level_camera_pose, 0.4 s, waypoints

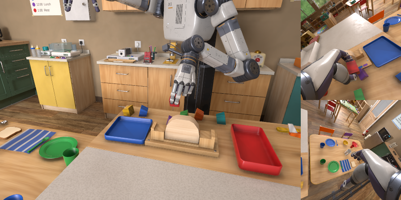R -275 -58 843, 0 100 0, -84 0 -54, 96, tips 15 -12 123, 21 106 124, 4 106 125, -13 107 122, -28 104 102. L 98 270 670, -17 98 4, 22 0 98, 39, tips 15 -20 124, 24 -74 125, 6 -74 125, -9 -41 57, -21 -41 52. Base. Camera 400, 0 38 92, 100 0 0
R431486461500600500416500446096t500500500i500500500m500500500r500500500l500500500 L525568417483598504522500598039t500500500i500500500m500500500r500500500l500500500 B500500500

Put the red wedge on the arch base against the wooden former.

L539564396483598504524500597024t501483496i499510498m500509497r499498499l500499499
